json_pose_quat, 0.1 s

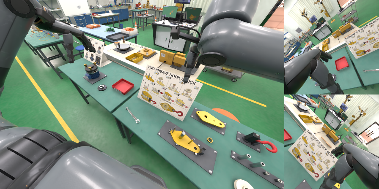R 505 -7 1217, 0 0 -100, 100 0 0, 96, tips 17 -13 122, 29 106 123, 6 107 125, -18 107 121. L 407 449 1246, 0 0 -100, -100 0 0, 96, tips 17 13 122, 29 -106 123, 6 -107 125, -18 -107 121. Base. Camera 124 32 1437, 62 27 -73, 40 -92 0
{"right": {"position": [0.505, -0.007, 1.217], "rotation": [0.001, -0.707, -0.707, 0.000], "gripper": 0.096, "thumb": [0.017, -0.013, 0.122], "index": [0.029, 0.106, 0.123], "middle": [0.006, 0.107, 0.125], "ring": [-0.018, 0.107, 0.121]}, "left": {"position": [0.407, 0.449, 1.246], "rotation": [0.001, 0.707, -0.707, 0.000], "gripper": 0.096, "thumb": [0.017, 0.013, 0.122], "index": [0.029, -0.106, 0.123], "middle": [0.006, -0.107, 0.125], "ring": [-0.018, -0.107, 0.121]}, "base": [0.000, 0.000, 0.000]}

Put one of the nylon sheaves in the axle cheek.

{"right": {"rotation": [0.000, -0.708, -0.707, 0.000]}, "left": {"position": [0.407, 0.450, 1.247], "rotation": [0.000, 0.707, -0.707, 0.000]}, "base": [0.000, 0.000, -0.096]}
